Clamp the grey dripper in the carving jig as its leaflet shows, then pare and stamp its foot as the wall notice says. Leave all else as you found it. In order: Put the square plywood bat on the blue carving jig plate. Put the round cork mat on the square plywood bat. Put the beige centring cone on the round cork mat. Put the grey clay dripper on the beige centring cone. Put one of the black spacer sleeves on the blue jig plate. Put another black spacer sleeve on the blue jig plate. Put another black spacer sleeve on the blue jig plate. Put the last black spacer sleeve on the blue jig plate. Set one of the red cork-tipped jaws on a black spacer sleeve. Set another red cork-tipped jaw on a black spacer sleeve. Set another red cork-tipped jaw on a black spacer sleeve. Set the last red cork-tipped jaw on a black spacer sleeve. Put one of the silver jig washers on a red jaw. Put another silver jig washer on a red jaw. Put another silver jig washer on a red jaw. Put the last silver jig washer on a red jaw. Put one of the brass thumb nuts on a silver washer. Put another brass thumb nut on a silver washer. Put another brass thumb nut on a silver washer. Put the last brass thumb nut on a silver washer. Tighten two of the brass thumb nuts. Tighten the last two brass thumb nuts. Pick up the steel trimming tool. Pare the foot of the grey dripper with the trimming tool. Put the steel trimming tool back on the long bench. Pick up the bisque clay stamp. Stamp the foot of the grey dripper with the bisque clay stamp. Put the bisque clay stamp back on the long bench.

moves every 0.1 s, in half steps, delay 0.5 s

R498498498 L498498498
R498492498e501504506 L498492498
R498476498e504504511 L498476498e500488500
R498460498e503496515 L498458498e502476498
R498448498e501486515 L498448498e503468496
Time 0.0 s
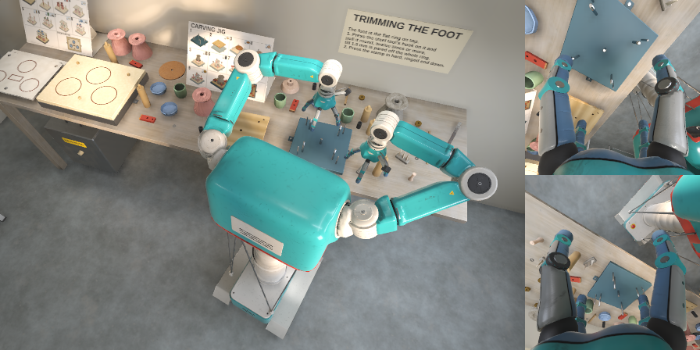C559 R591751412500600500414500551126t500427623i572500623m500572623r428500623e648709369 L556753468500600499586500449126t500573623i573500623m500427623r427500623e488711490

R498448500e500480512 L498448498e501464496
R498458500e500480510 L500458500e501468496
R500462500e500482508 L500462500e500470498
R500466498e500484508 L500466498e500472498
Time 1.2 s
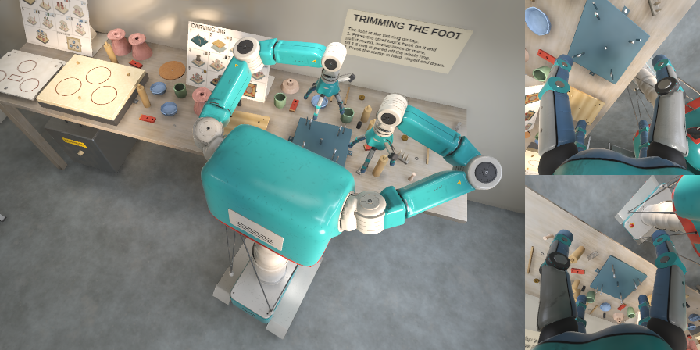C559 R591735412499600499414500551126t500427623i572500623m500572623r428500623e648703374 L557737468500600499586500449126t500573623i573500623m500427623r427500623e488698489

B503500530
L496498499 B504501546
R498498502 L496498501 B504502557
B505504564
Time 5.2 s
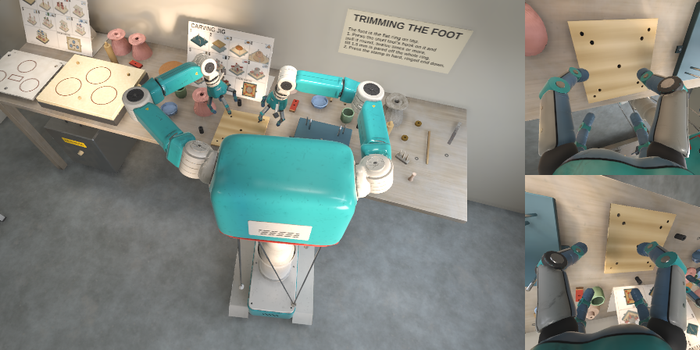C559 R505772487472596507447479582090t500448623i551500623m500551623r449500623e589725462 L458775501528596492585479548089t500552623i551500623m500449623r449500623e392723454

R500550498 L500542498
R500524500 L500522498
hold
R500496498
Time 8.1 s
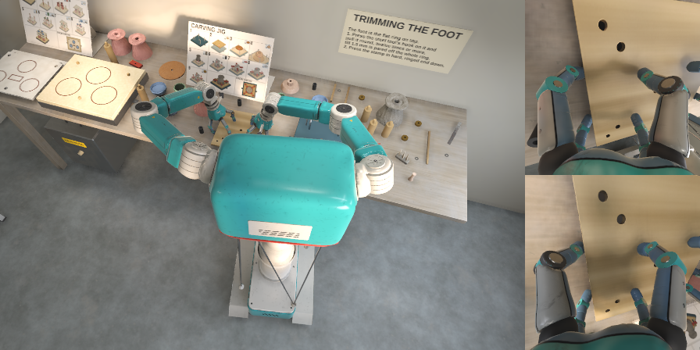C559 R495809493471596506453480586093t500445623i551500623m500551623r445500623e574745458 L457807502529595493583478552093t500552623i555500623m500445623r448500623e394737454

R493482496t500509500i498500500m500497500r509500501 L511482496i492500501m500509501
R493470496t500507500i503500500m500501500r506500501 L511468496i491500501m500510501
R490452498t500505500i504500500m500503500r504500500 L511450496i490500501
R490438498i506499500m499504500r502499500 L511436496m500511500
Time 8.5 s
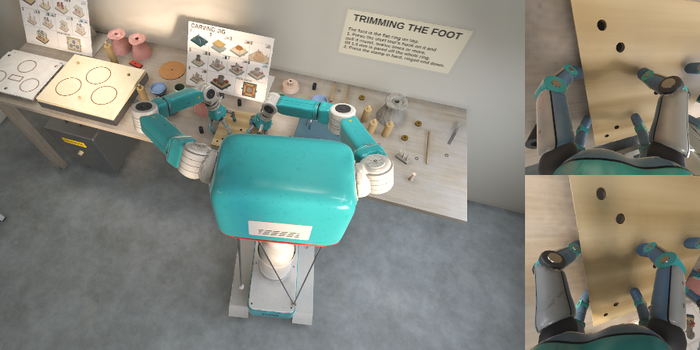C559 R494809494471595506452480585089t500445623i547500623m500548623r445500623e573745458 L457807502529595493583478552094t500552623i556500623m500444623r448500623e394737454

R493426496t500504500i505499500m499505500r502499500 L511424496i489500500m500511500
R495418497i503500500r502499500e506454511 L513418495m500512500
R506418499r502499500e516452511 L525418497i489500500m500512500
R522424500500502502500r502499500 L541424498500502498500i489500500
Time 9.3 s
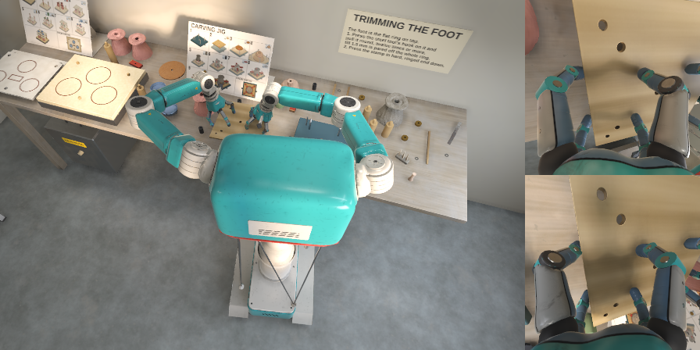C559 R494793493470595507452479585091t500445623i550500623m500549623r445500623e576736460 L457791502529595493583478552093t500552623i554500623m500445623r448500623e392729453

R584494499500502502500t500508501i496500500m500496500r507499501 L604492503500504498500m500514500
R584494501500502502500t500510500i494500500m500494500r509499501 L602492502m500515500
R581494502500504502500i494500500m499494500r510499501e571494482 L600494502
R573496500i496500500r509499501 L592492500501502496500m500515500
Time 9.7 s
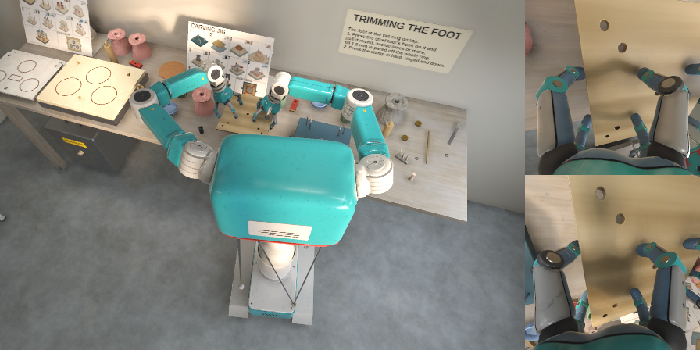C559 R507782494470595507454479586093t500444622i550500623m500550623r443500623e592731462 L471780503529596493584478550092t500552623i553500623m500446623r448500623e401727461

R557496499t500507501i497500501m499498501r507499501 L576492499501504496500i489500500m500515500
R537496499t500506501i499500500m499501501r505499501 L558492497
R515494499i501500500m499502501r504499501 L535492497m500515500
Rt500505501i503500500m499503500r504499501 Li489500499
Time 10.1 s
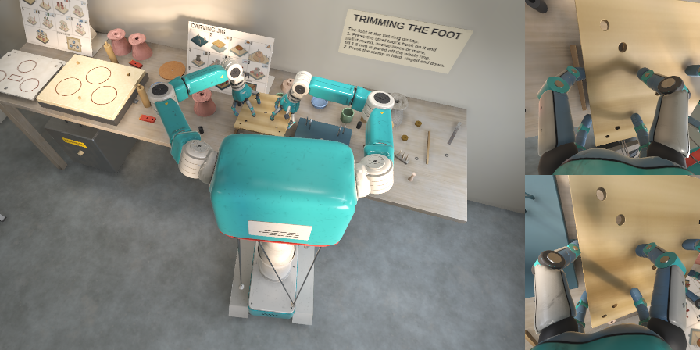C559 R526781495470595508456479587090t500445623i549500623m500549623r444500623e610731458 L490780505528596493585479549092t500552623i552500623m500447623r448500623e416729470

Rm499503500r504499500 L511492494m500515500
R492496498i502500500r504499500 Li490500499m500515500
R495494497t500508500i497500500m499497500r508499500 L514492493498500498500m500515500
R508494491t500509500i494500500m499494500r510499501 L527492485
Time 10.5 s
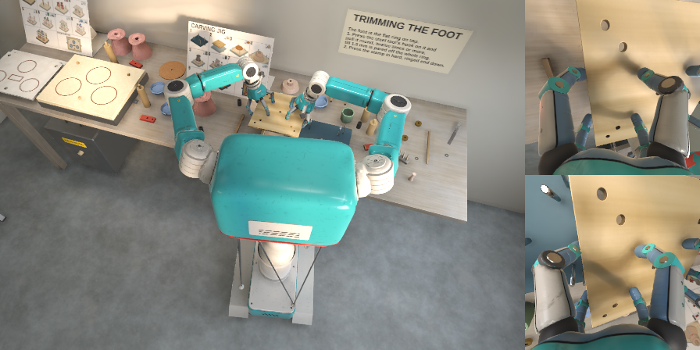C559 R538781495469595508457479588089t500445623i547500623m500548623r444500623e617731455 L502780506528596492586479547091t500552623i551500624m500447623r448500623e424729473

R524496482t500510500i493500500m499493500r511499501 L544492476500500498500i492500500
R542496472502500502500i494500500m499493500r510499501 L564492468
R556496466t500508500i496500500m499495500r509499501 L577492460500500498500
R563498462502500502500i498500500m499497500r508499501 L584490456500498498500i492500500
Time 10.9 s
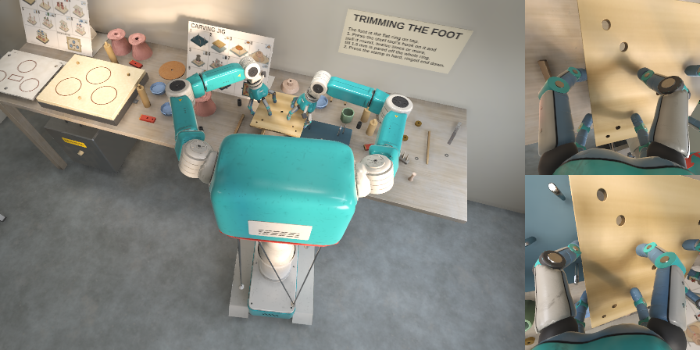C559 R539781495470595508457479588093t500444623i550500623m500550623r442500623e618731455 L503780506528596492586479547090t500552623i550500623m500448623r448500623e425729473

R567498460502498502500t500506501i500501500m499500500r506499501 L587490454i493500500
R568498459502498502500t500505501i501500500m499501500r505499501 L589490453500500498500m500516499
R568498459i502500500m499502500r504499501 L589490453502498500500
R568498459502498502500t500505500i503500500m499503500r504499500 L589492453
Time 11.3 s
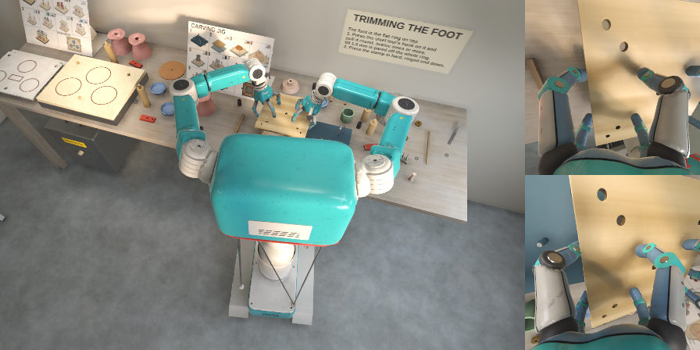C559 R545781492469595508457478588090t500445623i548500623m500548623r444500623e625731451 L509780503528596492586479547091t500552623i550500623m500448623r448500623e429729474

R567498460t500505500m499503500r504499500e553480437 L589492453i494500500
R563500462500498502500m499502500r505499500 L584496456500498498500
R551504468t500506500i499500500m499498500r507499501 L573500462
R531514476502500502500t500508500i496500500m499495500r509499501 L553510470i495500500
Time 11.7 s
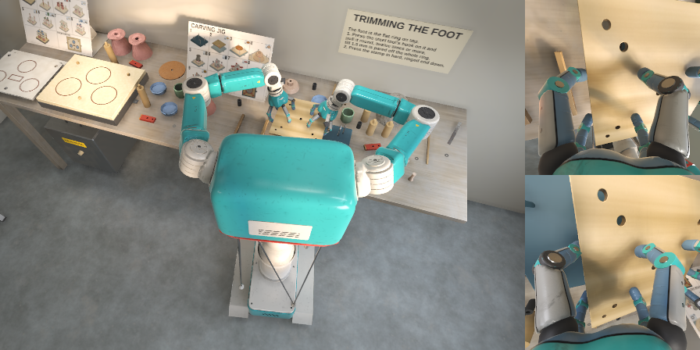C559 R563782483468594509457477587090t500445623i548500623m500548623r443500623e643730437 L527780494526596493586480548091t500552623i550500623m500448623r448500623e445729476

R513518488502500502500t500509500i494500500m499493500r511499501 L535514480
R499512496t500510501i493500500m499492500r512499501 L521508488
Rt500509501m499493500r512499501 L514498493i495500501m500517499
R490496498i495500500m499495500r511499501
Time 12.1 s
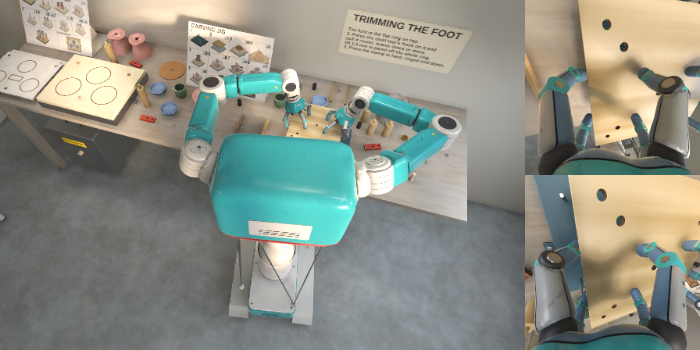C559 R579783476467594509456476587093t500444623i550500623m500551623r442500622e653727424 L542780486525597494585481549091t500552623i550500623m500448623r448500623e459728476

Rt500508500i497500500m498497500r509499501 Li496500501
Rt500506500i500500501m499500500r507499501 L510494492
R485502501500498502500i501500500m499501500r506499501 L507498493i496500500
R482510500t500505500i502500500m499502500r505499501 L503504495500498498500m500518499
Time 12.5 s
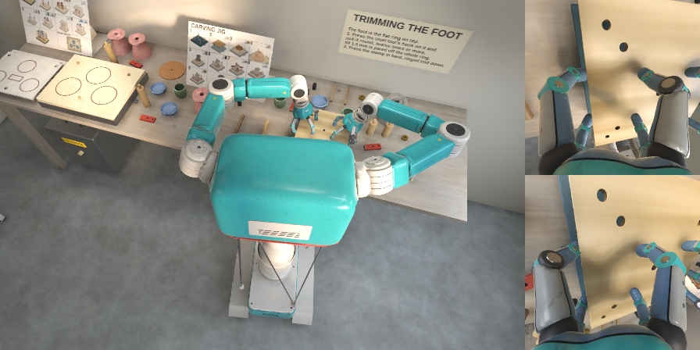C559 R583786473466594509456476586091t500445622i549500623m500549623r443500622e655727420 L547784483524597494585481549091t500552623i551500623m500447623r448500623e462730475

R482514500t500505501m499503500r504499501 L503508495
R486512499i503500500m499503500 L507508493498498498500
R488510500t500505501m499502500 L509508494i496500499
R488510500t500506500i499500500m499499500r507499500 L509508494
R488506498502500502500t500509500i494500500m499494501r510499501
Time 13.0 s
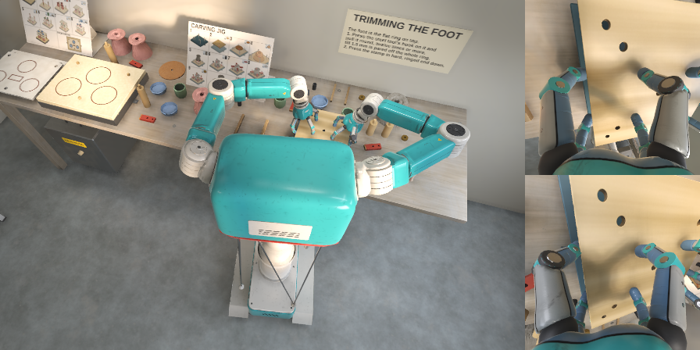C559 R583787473466594509456476586090t500445623i548500623m500548623r443500623e655728421 L547784483525597494585481549091t500552623i551500624m500448623r448500623e462730475

Rt500510501i492500501m500492501r512500501 Li497500500
L511502494
hold
Rt500510500i491500500m500491500r512500501
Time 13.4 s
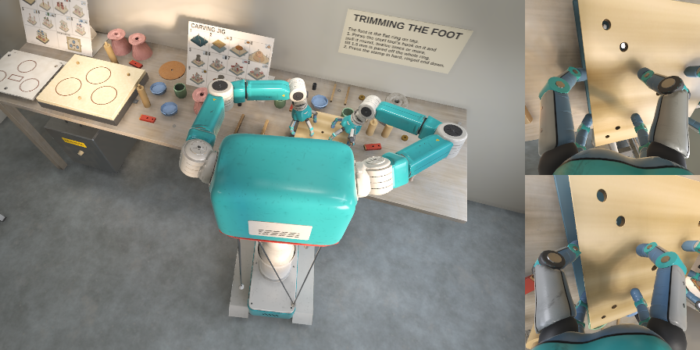C559 R582790474466594509455476586093t500444623i550500623m500551623r442500623e655730421 L546787483524597495585482549091t500552623i551500623m500448623r448500623e461732475

R490502498t500511500i490500500m500490500r513500501 L511496494i498500501
R490498498 L511492494
R490494498r512500501 L511490494m500517500
R488490498t500510500i492500500m500491500r511500501 L511486494
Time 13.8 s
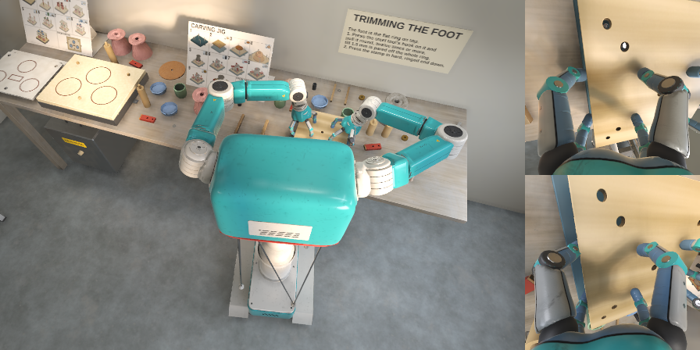C559 R582790474464593510456474586092t500445623i550500623m500550623r443500623e655730421 L545788483523597494585482549090t500552623i551500623m500448623r448500623e461732475

Rt500509500i494500500m500493500r510500501 Li498500500
Rt500507500i497500500m500497500r508500500
Rt500506500i499500500m500499500r506500500
Rt500505500i500500501m501500500r505500500
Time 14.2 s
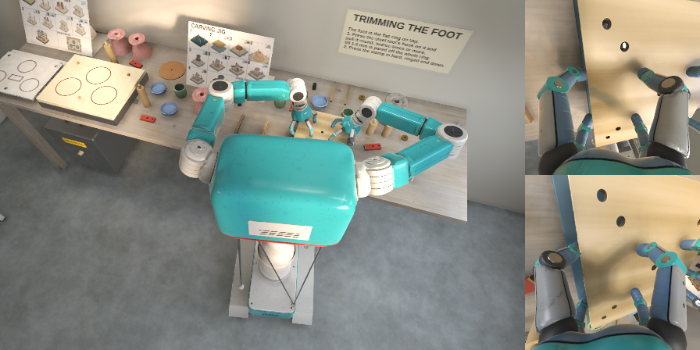C559 R582790474464593509456474586091t500446623i550500623m500550623r444500623e655730421 L546788483523597494585482549090t500552623i551500623m500448623r448500623e461732475

Rt500505501i501500501m500502501r503500501 Lm500519499
R490498500t500504501i502500500m500502500 L509494494
R490502500m500503500r503500501 L509498494
R490508500i502500500 L509502494m500519499
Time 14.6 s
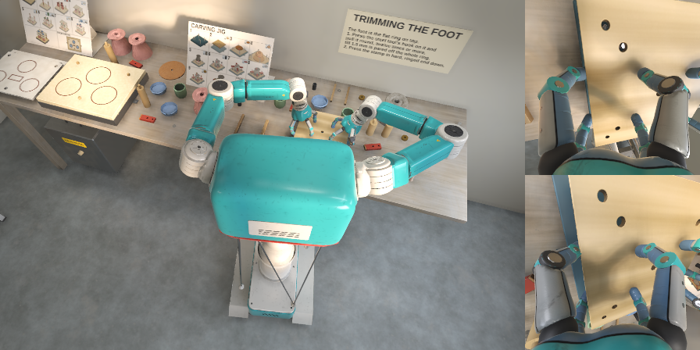C559 R582789474464593509456475586089t500446623i548500623m500548623r444500623e655730421 L546787483524597495585482549091t500552623i552500623m500447623r448500623e461731475

R490510498t500507500i499500500m500499500r507500500 L509506494i497500500m500519499
R490508498t500508501i497500501m500497501r508500501
Rt500509501i495500501m500495501r509500501
hold
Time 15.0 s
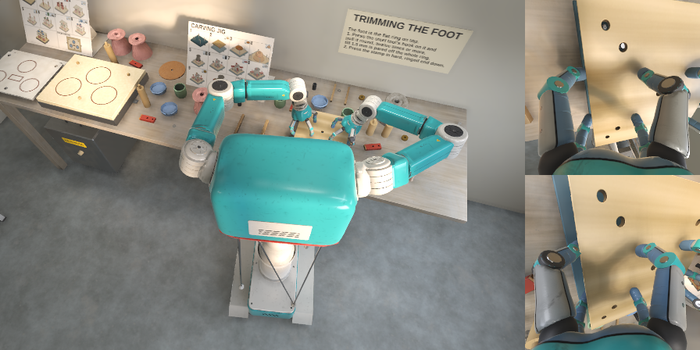C559 R582790474464593509456475586092t500444623i549500623m500549623r443500623e655730421 L546787483524597495585482549091t500552623i552500623m500447623r448500623e461732475

Rr509500501 Lr501500500
Rt500509500i493500500m500493500r510500501
R490504498t500510500r511500501 L511498494
R490500498 L511494494r501500501
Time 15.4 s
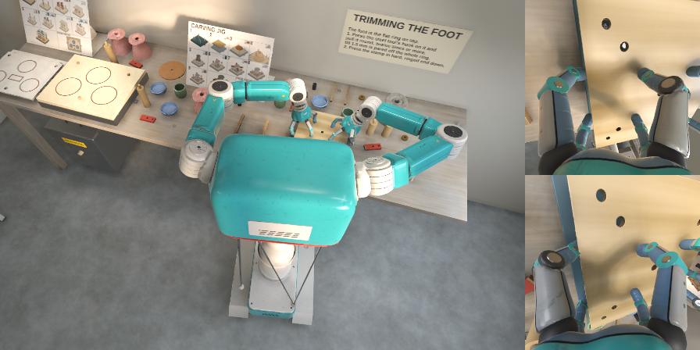C559 R582790474464593509456474586093t500444623i550500623m500550623r443500623e655730421 L546788483524597494585482549090t500552623i552500623m500448623r448500623e461732475

R490494498r510500501 L511488494
R490492498t500509501i494500501r509500501 L509486494
R488492498t500508501i495500501m500494501 L509486494
Ri496500501m500497501r508500501
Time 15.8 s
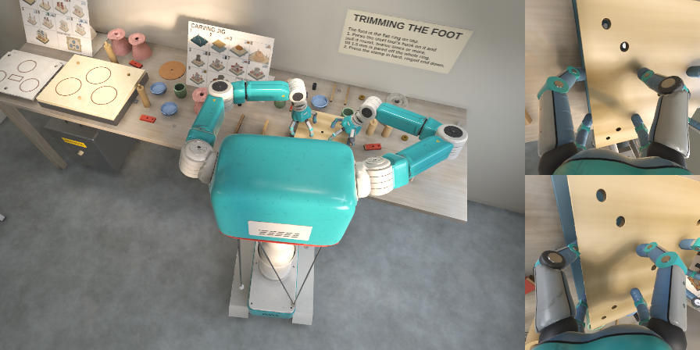C559 R582790474464593510456474586092t500445623i550500623m500550623r444500623e655730421 L546788483524597494585482549090t500552623i552500623m500448623r448500623e461732475

Rt500507500i497500500r507500500
Rm500498500r507500501
hold
R490500498 L511494494
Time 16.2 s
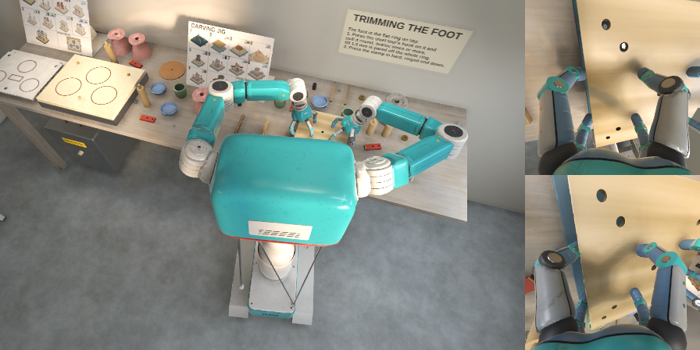C559 R582790474464593509456475586091t500445623i549500623m500549623r444500623e655730421 L546788483524597494585482549090t500552623i552500623m500448623r448500623e461732475

R490504498t500506500i498500500m500499500r506500500 L511498494
R488508498 L511502494m500519499
R488510498i499500501m500500501r505500501 L509504494
Rt500506501r505500501 L509506494
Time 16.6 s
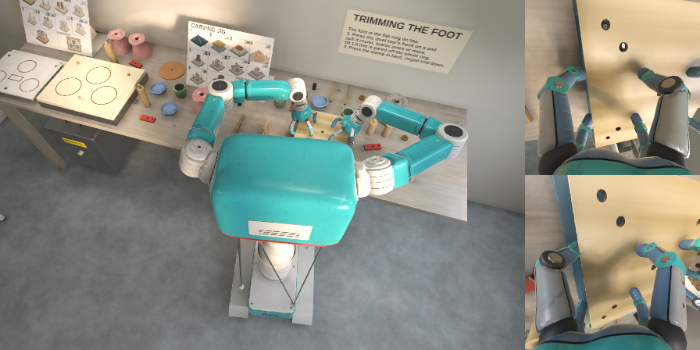C559 R582790474464593509456475586091t500445623i549500623m500549623r444500623e655730421 L546787483524597494585482549090t500552623i552500623m500448623r449500624e461732475

Rt500505501i500500501r504500501
hold
Ri499500501r505500501
Rt500507501i498500501m500498501r507500501 L509502494m500519499
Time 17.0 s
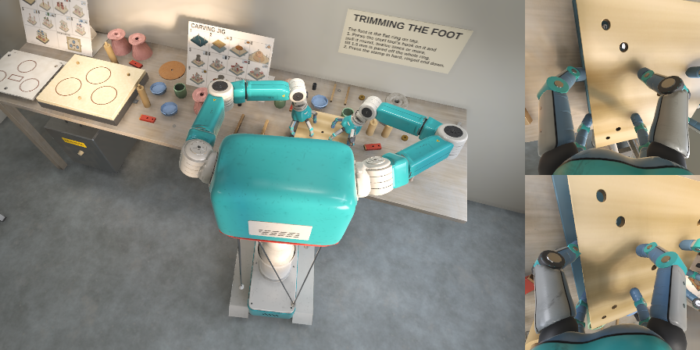C559 R582790474464593510456474586091t500445623i549500622m500549622r443500623e655730421 L546788483524597495585482549091t500552623i552500623m500448623r448500623e461732475

R488502498i497500501m500497501 L509496494
R490494498r508500501 L511488494
R492492498t500508500i496500500m500496500 L513484495
R494490499t500509500i495500500m500495500r509500501 L516484493
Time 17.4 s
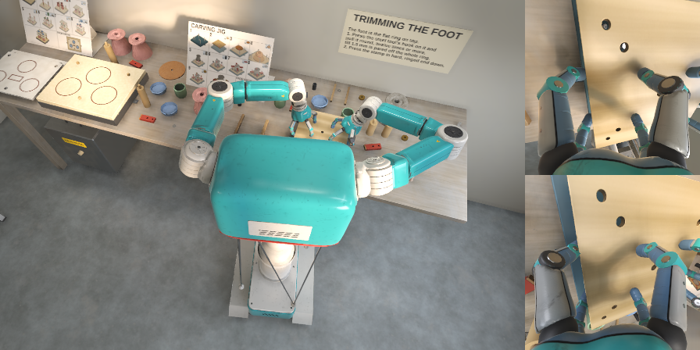C559 R582790474464593510456474586091t500444623i549500623m500549623r443500623e655730420 L546788483525597494585481549090t500552623i552500623m500448623r448500623e461732475

R495492497r510500501 L516486493500500498500
hold
Rr509500500
Rt500508500i496500500m500496500r508500500
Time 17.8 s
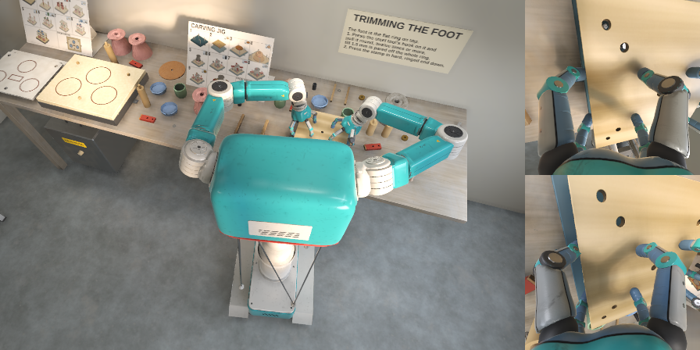C559 R582790474464593509456474586091t500444623i549500623m500549623r443500623e655730420 L546788484524597494585482549090t500552623i552500623m500448623r448500623e461732475

Rt500507500m500497500
R490502498i497500500r506500500 L512496492r500500499
R490508498t500506501i498500501m500498501r505500501 L512502492i496500500
R490512498i499500501m500499501 L512506492
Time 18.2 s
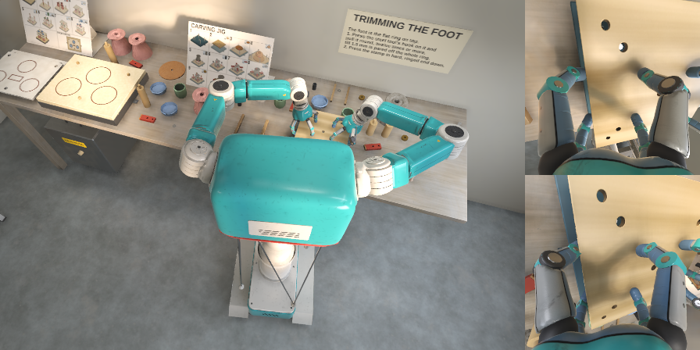C559 R583789474464593509456475586091t500445623i549500623m500549623r444500623e655729420 L547787483524597494586482548090t500552623i552500623m500448623r448500623e462731475

R490510498t500505501i500500501m500500501r504500501 L512504492
R488506498r505500501 L509500494
Rt500508500i497500500m500497500r508500501 Lr500500501
Rt500509500i496500500m500495500r510500501
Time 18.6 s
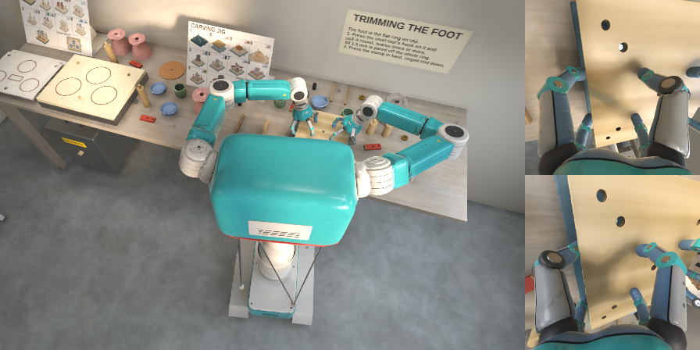C559 R583790474464593509456475586091t500445623i549500623m500549623r444500623e655730420 L547787483524597494586482548090t500552623i552500623m500448623r448500623e462731475

Rt500510500i495500500m500494500r511500501
R490498498 L511494494i496500501
R490508498t500509500m500495500r510500500 L511506494
R490518498t500508500r509500500 L512520492
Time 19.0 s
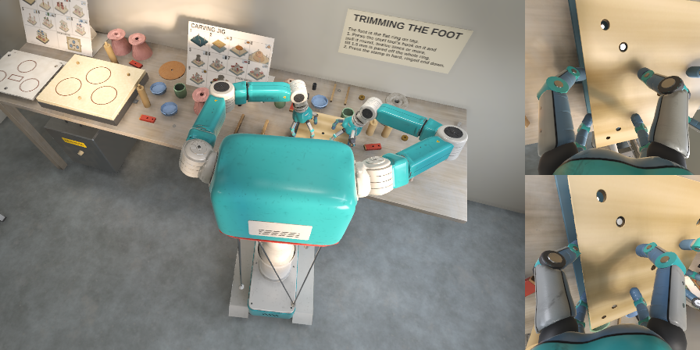C559 R583792474464593509456475586092t500444623i549500623m500549623r443500623e655731420 L547790483524597494586482548090t500552623i552500623m500448623r448500623e462733475

R488522498i496500500m500496500r508500501 L510528492i496500500m500520498
R488522500t500507501i497500500m500497500r506500501 L509530494
R488522500t500506501i501500500m500499500r505500501 L509528494
R488520500t500505501m501500500r503500501 L509526494r501500500
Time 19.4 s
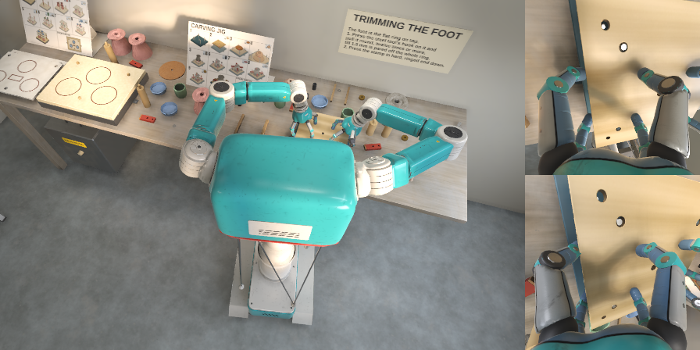C559 R583792474464593509456475586091t500445623i549500623m500549623r444500623e655731420 L547790483524597494586482548090t500552623i552500623m500448623r448500623e462733475

R490518500i503500500m500501500r502500500 L509522494
R490516500t500505500m500502500 L510518492
R490514500i502500500r502500500 L510518492m500518499r501500500
R490510500i502500500m500502500 L510516492
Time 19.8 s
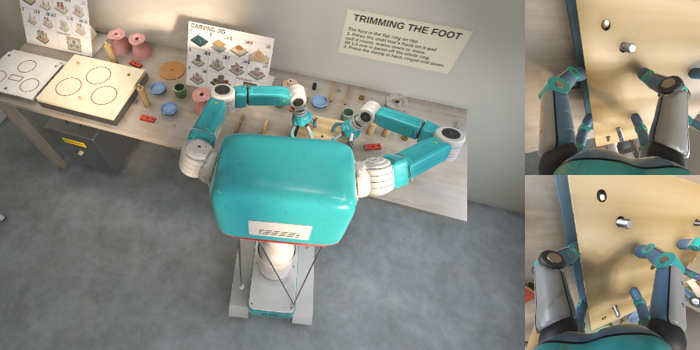C559 R583798473465593509456475586090t500445623i547500623m500548623r445500623e655734420 L547796483524597494585482549090t500552623i552500624m500449623r448500623e463737474

R490504500r501500501 L509510494
Rt500505501 Lr502500500
Rr502500501 Li497500499
Rt500507501i498500500m500498500r504499501
